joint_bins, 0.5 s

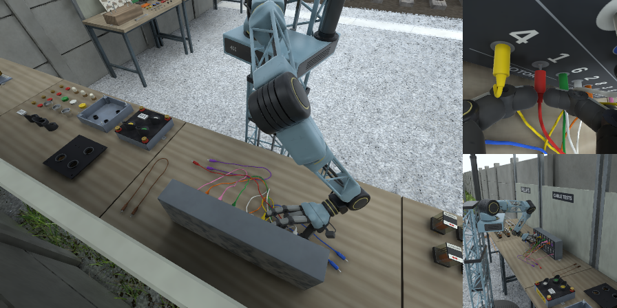R joints -40 95 41 88 62 -100 16, 485 496 61, 82 -34 -45, 14 -65 75, 5, tips 0 -15 160, 30 94 176, 0 14 161, -30 95 176. Torso joints 821. Camera 781 546 855, -43 -45 -78, -70 71 -3

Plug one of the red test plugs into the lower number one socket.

128 128 128 127 127 128 128 0 128 130 127 128 128 128 128 126 127 128 128 128 128
